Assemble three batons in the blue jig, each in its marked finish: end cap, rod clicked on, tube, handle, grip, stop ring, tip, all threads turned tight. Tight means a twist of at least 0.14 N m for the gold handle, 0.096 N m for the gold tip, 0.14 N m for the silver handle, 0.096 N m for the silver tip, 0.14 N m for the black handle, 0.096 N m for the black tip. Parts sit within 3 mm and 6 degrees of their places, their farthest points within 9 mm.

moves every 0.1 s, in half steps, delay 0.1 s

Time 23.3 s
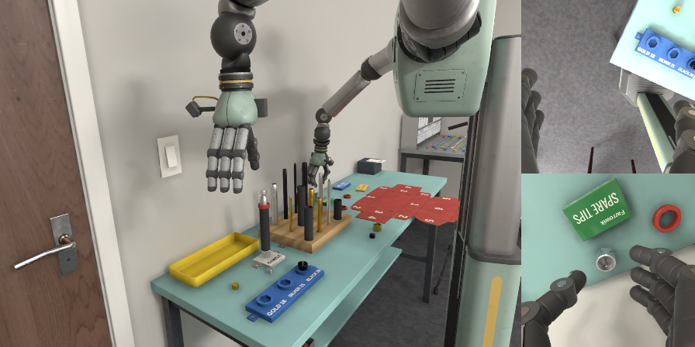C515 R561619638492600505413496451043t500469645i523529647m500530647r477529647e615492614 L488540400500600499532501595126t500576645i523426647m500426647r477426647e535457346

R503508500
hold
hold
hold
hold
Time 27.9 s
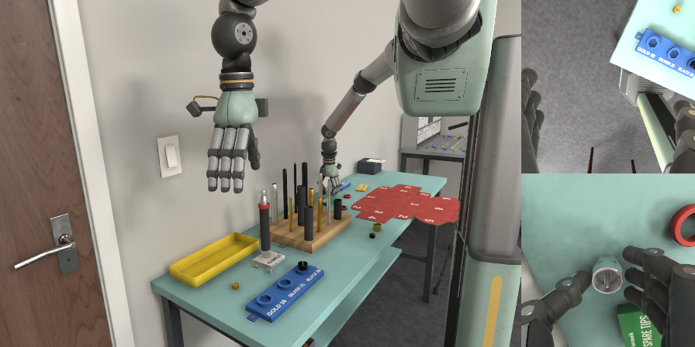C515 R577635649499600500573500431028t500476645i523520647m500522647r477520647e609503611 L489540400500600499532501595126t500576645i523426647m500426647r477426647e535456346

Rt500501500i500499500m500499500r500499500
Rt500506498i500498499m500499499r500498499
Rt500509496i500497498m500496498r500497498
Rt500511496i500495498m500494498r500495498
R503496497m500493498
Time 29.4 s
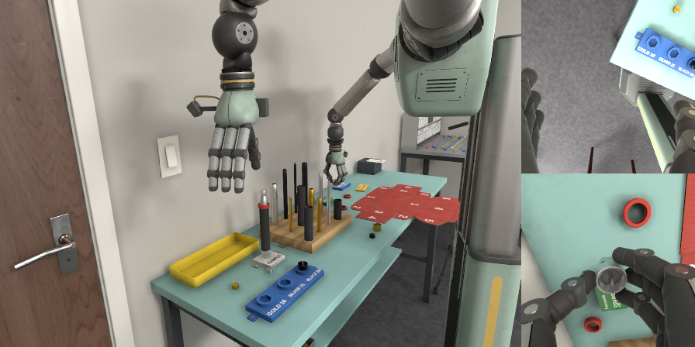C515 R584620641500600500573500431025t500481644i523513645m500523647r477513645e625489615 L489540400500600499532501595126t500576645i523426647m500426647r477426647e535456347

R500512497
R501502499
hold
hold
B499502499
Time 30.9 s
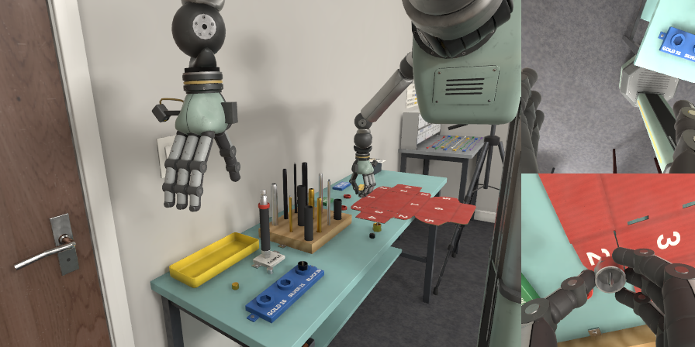C515 R609622599499600499560500420024t500480645i523513645m500522647r477513645e644490566 L475539378500600499548501588126t500576645i523426647m500426647r477426647e511456317

B483563465
B483561466
Ri500499500m500487496r500499500 B484557469
B486552472
B487545475
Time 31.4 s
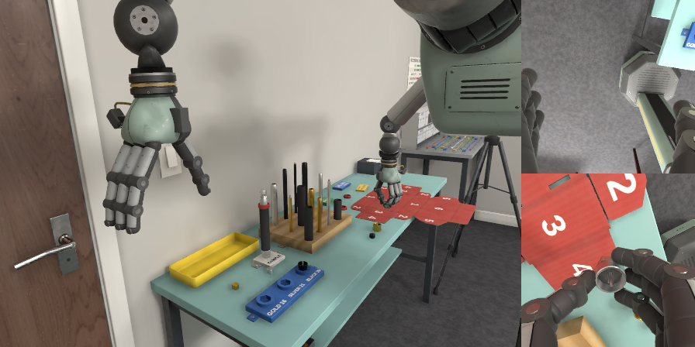C515 R621621565499600500550500413024t500481645i523512645m500522647r477512645e653490528 L461540362500600499558501581126t500576645i523426647m500426647r477426647e490456298

B489536479
B492528484
B494519490
B497509495
hold
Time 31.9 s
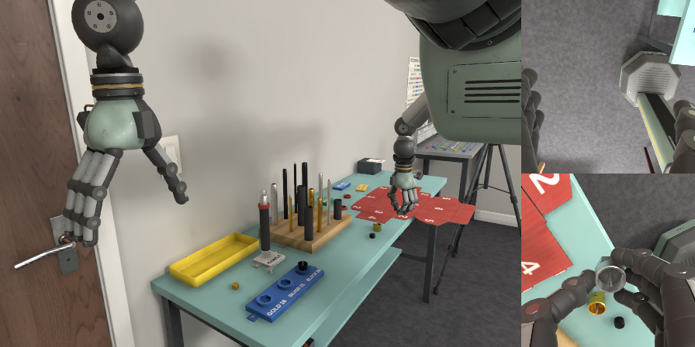C515 R626621550500600500545500411024t500481645i523512645m500522647r477512645e655490512 L455540356500600500562500578126t500576645i523426647m500426647r477426647e481456290

Rt500507498
hold
hold
hold
Rm500488496
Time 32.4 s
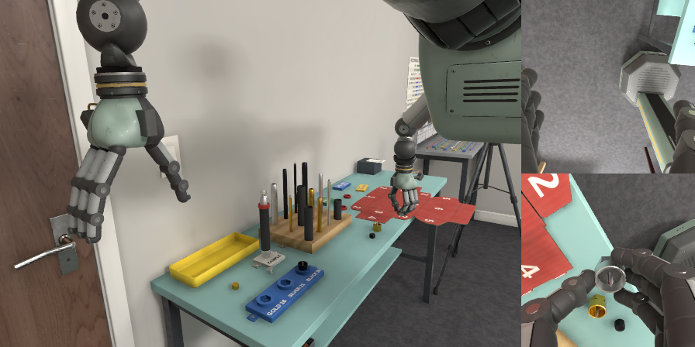C515 R626622551499600500545500411024t500480645i523512645m500522647r477512645e656490512 L456540357500600499562501578126t500576645i523426647m500426647r477426647e481456290

hold
hold
Rt500507498
hold
R497490494
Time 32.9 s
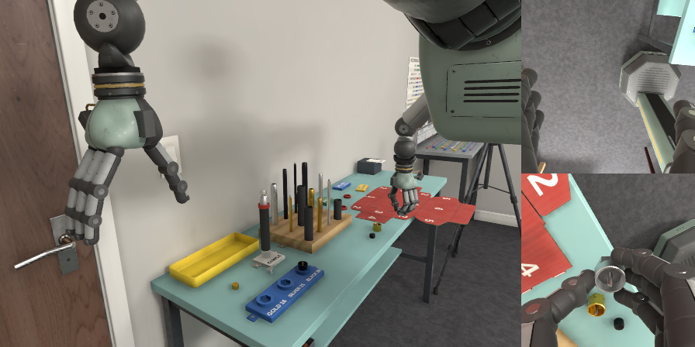C515 R626621551499600500545500411024t500480645i523512645m500522647r477512645e656490512 L455540357500600499562501578126t500576645i523426647m500426647r477426647e481456290

R491476489
R476464476500498500500
R454456458500494500500
R427456437500492500500
R406462419500490500500
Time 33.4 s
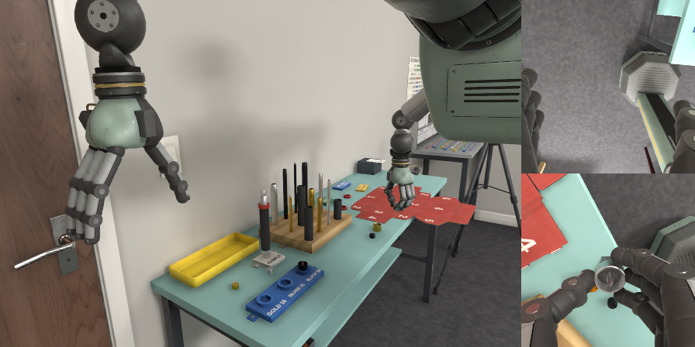C515 R616613542499600500548500412024t500480645i523512645m500522647r477512645e659486511 L456540357500600499562501578126t500576645i523426647m500426647r477426647e481456290

R395470410500488500500
R392476410500486500500
R389482407500486500500e431508524
R392486407500486500500e415508526
R392488407499486499500
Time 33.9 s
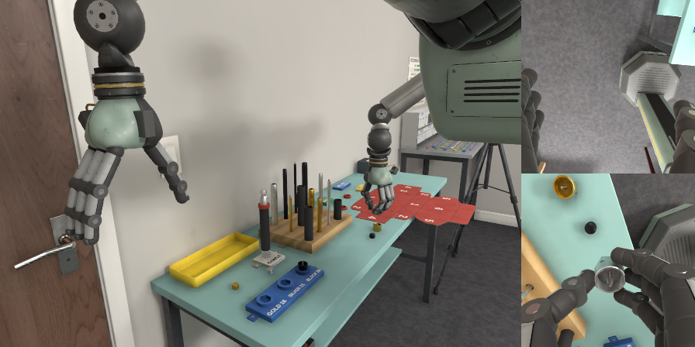C515 R587607517499600500559501419024t500480645i523512645m500522647r477512645e646487516 L455540357500600499562501578126t500576645i523426647m500426647r477426647e481456290

R392490405499486499500
R391492406499488501500
R392494407499488501500
R393496406500486500500e368516494
R392496407500486500500
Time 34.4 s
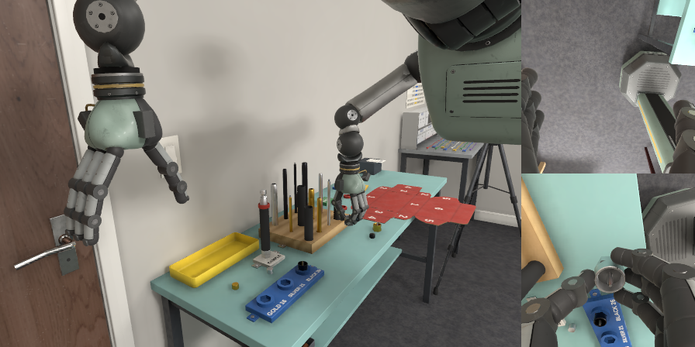C515 R557605491500600499568500427024t500480645i523512645m500522647r477512645e614493518 L455540357500600499562501578126t500576645i523426647m500426647r477426647e481456290

R391498409500486500500
R392502407500488500500
R392504407501488501500
R395508410501486501500
R399516412500486500500e386520424
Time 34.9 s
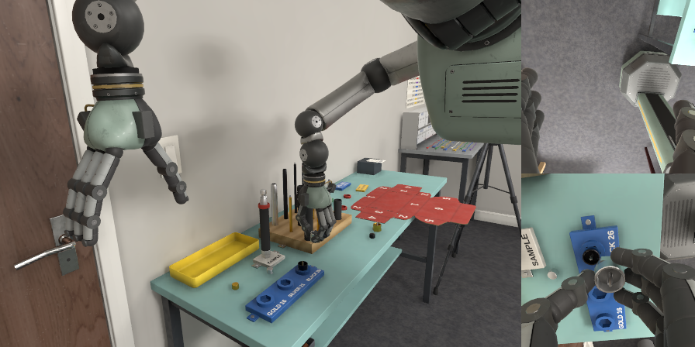C515 R526606466500600500577500436024t500480645i523512645m500522647r477512645e580500505 L455540357500600499562501578126t500576645i523426647m500426647r477426647e481456290

R405524417499488501500e396520417
R422532434499492501500
R443538452500494503500
R467534471501496501500
R486526486
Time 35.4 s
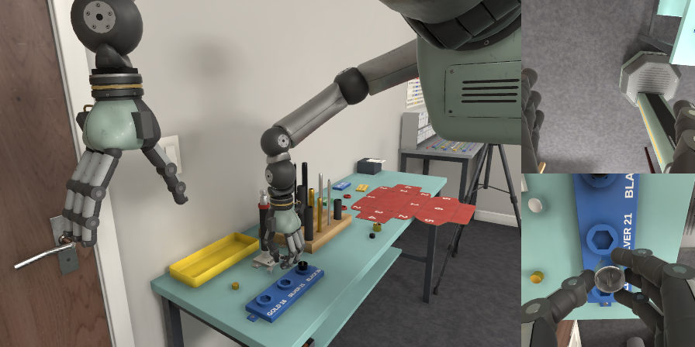C515 R506616449500600500582500442024t500480645i523512645m500522647r477512645e561506486 L455540356500600499562501578126t500576645i523426647m500426647r477426647e481456290

R497516494499498501500
hold
hold
hold
hold
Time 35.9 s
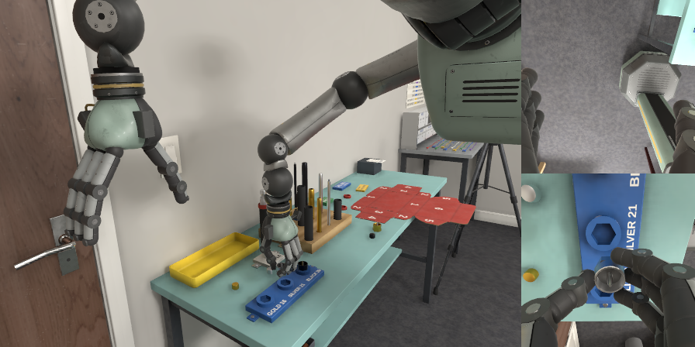C515 R506618449500600499582500443024t500480645i523512645m500522647r477512645e560507485 L455540357500600499562501578126t500576645i523426647m500426647r477426647e481456290

hold
R504498501
R506498503
hold
hold
hold
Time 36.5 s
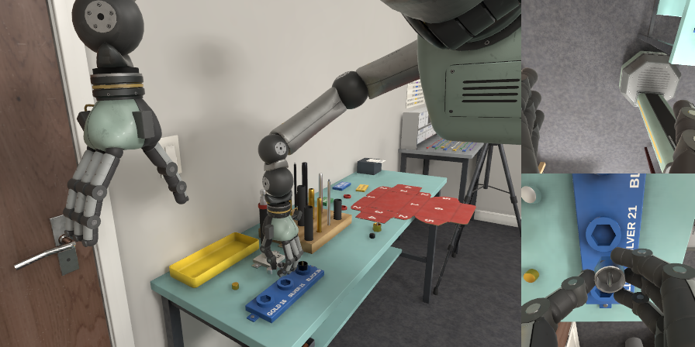C515 R507618449499600499582500443024t500480645i523512645m500522647r477512645e560507485 L455540357500600499562501578126t500576645i523426647m500426647r477426647e481456290

R503502503
R503506506501500499500
R506512508
R509516511501500499500
R509522514500502497500
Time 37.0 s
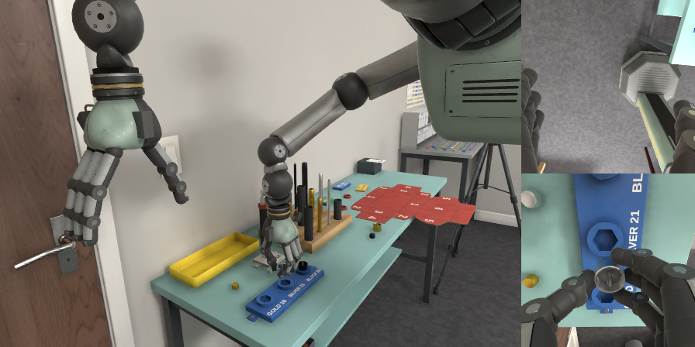C515 R507621451501600500582499443024t500480645i523512645m500522647r477512645e560509484 L455540356500600499562501578126t500576645i523426647m500426647r477426647e481456290

R509524514500502497500
R510522513
R510518513501500499500
R507514510
R504508504501500499500
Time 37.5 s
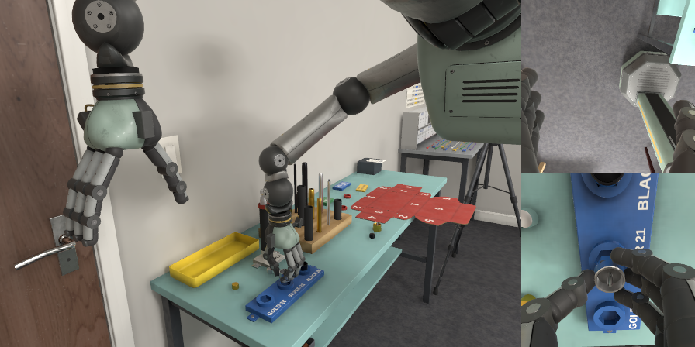C515 R509627454503600501581498442024t500480645i523512645m500522647r477512645e561512483 L455540357500600499562501578126t500576645i523426647m500426647r477426647e481456290

R503502503
hold
hold
hold
R504498501499500501500
R504500499
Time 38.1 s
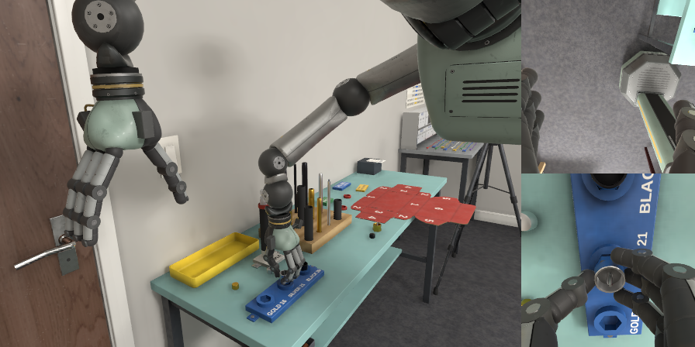C515 R509627455503600501581498442024t500480645i523512645m500522647r477512645e561512483 L455540356500600499562501578126t500576645i523426647m500426647r477426647e481456290

R504502499
R503504500
R503504500
R503504500
R503506500
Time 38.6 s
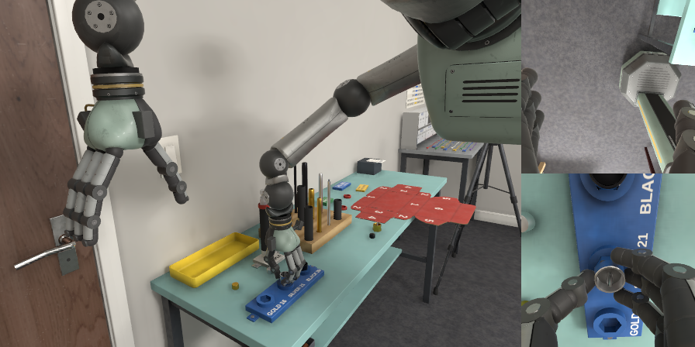C515 R509628455503600500581498442024t500480645i523512645m500522647r477512645e561513482 L455540356500600499562501578126t500576645i523426647m500426647r477426647e481456290

R503506500
R503506500
R504504501
R503498500t500506498m500490497
hold
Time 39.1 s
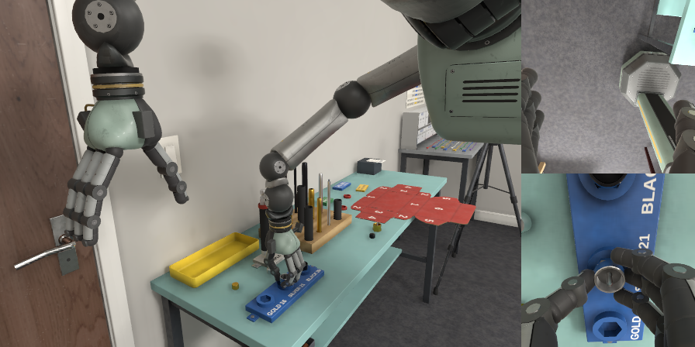C515 R509630455503600500581498442024t500480645i523512645m500522647r477512645e561513482 L455540356500600499562501578126t500576645i523426647m500426647r477426647e481456290

hold
hold
hold
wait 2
R504498501500502500500t500503499m500495499
Rt500499500m500501500
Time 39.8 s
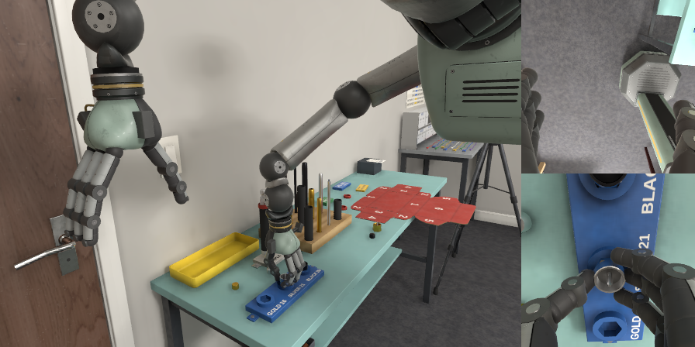C515 R509630455503600500581498442024t500480645i523512645m500522647r477512645e561514482 L455540356500600499562501578126t500576645i523426647m500426647r477426647e481456290

Ri500501500r500501500
R503498500500498500500t500499500m500501500
R503496500t500499500i500502500m500501500r500502500
R507486504t500498500i500503500m500502500r500503500
R514472511t500494500i500508501m500505500r500508501
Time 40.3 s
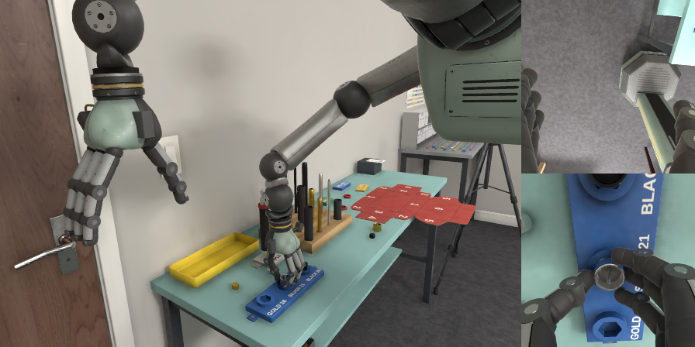C515 R509629455503600500581498442029t500478645i523513645m500524647r477513645e561513482 L455540356500600499562501578126t500576645i523426647m500426647r477426647e481456290

R534458531t500491499i500513501m500508499r500513501
R555450552t500492499i500513501r500513501
R580454573m500504500
R598462591t500498500i500505500m500501500r500505500
R607470600m500499500
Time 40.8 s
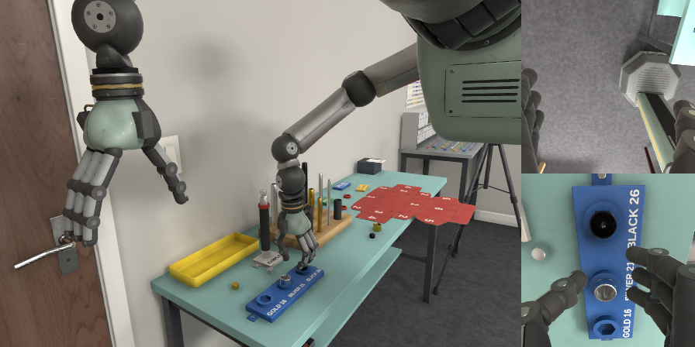C515 R526618471503600501581498442045t500469645i523528646m500532646r477528646e577504502 L455540357500600499562501578126t500576645i523426647m500426647r477426647e481456290

R610476600499500501500i500502500m500498500r500502500e607462569
R608482598
R608486598
R608490598
R610490603499500501500
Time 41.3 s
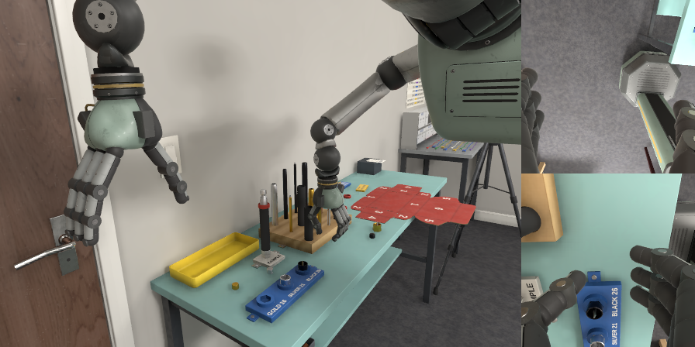C515 R552613496502600500581498442043t500469645i523529646m500530646r477529646e610495517 L455540357500600499562501578126t500576645i523426647m500426647r477426647e481456290

R607492600
R610496603e599472505
R607500600500500503500e586476498
R607502600
R602510593
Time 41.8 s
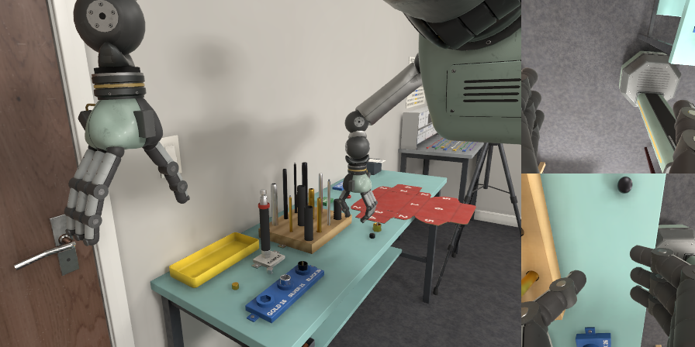C515 R581612524500600499581499442043t500469645i523529646m500530646r477530646e637488518 L455540357500600499562501578126t500576645i523426647m500426647r477426647e481456290

R598516588
R580524573
R557530553
R533530529
R516524515
